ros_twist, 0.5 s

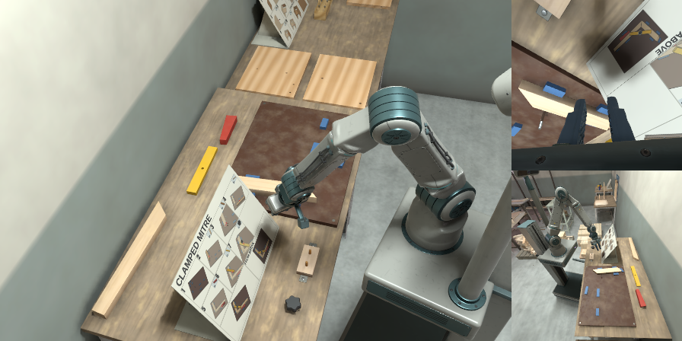R 464 134 178, 35 -21 -91, 52 85 1, 24. Base. Camera 1 922 1346, 38 -56 -74, -85 -52 -5

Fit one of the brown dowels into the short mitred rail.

twist: {linear: {x: -0.153, y: 0.121, z: -0.087}, angular: {x: -0.33, y: -0.30, z: -0.94}}
gripper: {position: 0.024}
cmd_vel: {linear: {x: 0.000, y: 0.000}, angular: {z: 0.000}}
